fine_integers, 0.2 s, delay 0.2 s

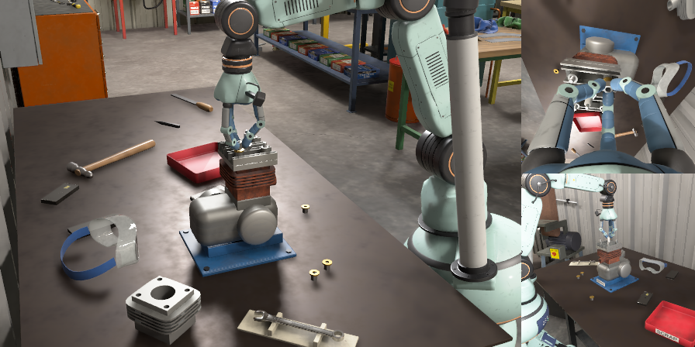R 377 247 268, 0 0 -100, 94 34 0, 9, tips 0 -13 146, 11 6 146, -10 6 146. Base. Camera -63 1305 711, 32 -85 -41, -94 -35 0
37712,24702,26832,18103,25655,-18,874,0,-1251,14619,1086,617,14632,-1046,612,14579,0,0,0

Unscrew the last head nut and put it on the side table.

37721,24699,26768,18089,25664,-20,0,0,-81,13971,-474,-324,13555,327,-233,13707,-17,6,0
